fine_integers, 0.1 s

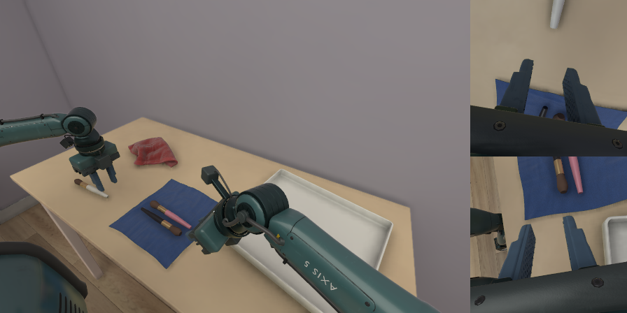R 362 -55 148, 3 67 -74, 100 -3 1, 32. L 377 326 83, -1 -1 -100, 100 3 -1, 34. Base. Camera 148 -271 548, 70 42 -58, 52 -85 1
36154,-5514,14824,-18241,-17799,-7065,3164,37693,32633,8331,21809,22579,-159,3354,0,0,0

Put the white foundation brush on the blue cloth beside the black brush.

36130,-5509,14834,-18247,-17805,-7065,3164,37026,37901,8531,21711,22729,-117,3354,-8,7,0
